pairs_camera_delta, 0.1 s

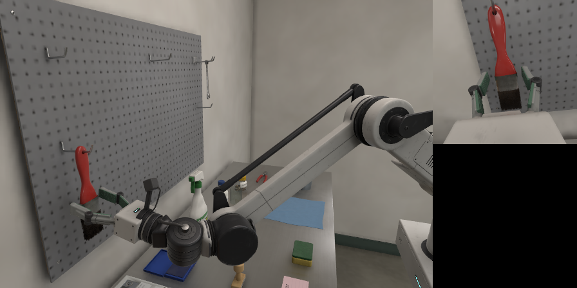R -294 132 655, -92 -29 28, 35 -25 90, 74. Camera 1500, -1 -96 -26

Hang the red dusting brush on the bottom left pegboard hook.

position x=+15 y=+3 z=-4 rotation rx=-0.4 ry=+0.4 rz=-1.5
